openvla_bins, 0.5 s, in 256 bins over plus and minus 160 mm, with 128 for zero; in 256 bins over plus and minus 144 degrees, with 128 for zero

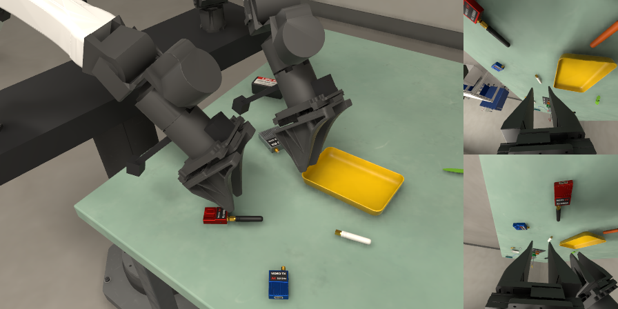R -2 64 649, 68 68 27, 35 -63 70, 30. L 118 11 702, 40 91 7, 63 -33 70, 29. Camera 566, -9 -75 -66

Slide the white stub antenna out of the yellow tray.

112 126 131 131 130 131 102 151 169 101 117 118 122 98
